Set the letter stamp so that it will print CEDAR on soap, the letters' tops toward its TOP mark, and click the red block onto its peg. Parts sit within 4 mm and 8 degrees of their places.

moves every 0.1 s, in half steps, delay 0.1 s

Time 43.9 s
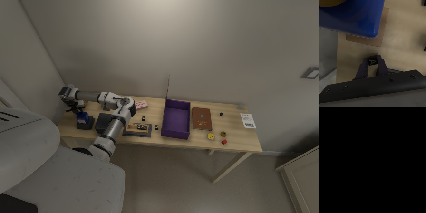C550 R374721419494599516594500534026e464657383

hold
hold
R500484500
R500468500500502500500
R502450500500512500500
R504442500500524500500
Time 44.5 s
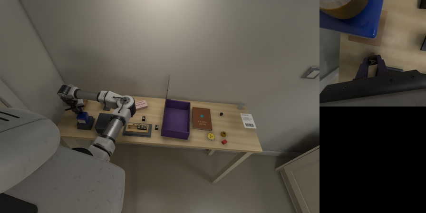C550 R375717419494599516594500533025e464655383

R504446500500534500500
R506458500500538500500
R508468499500540500500
R510470499500540498500
R510472497500540498500
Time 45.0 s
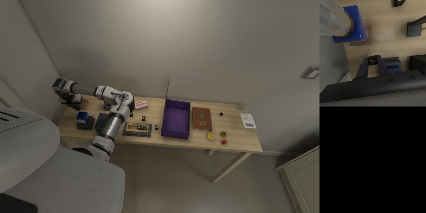C550 R376705419499598517600500502025e464648383

R510472497500538500500
R514474497500538500500
R516476497500540500500
R518478495500540500500
R520478495500540500500e504492498
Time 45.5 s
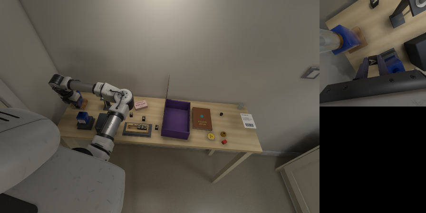C550 R380698418506599516594500466025e463644383

R522480494500538500500
R524482494500538500500
R525484492500540498500
R527486492500540498500
R527490492500540500500
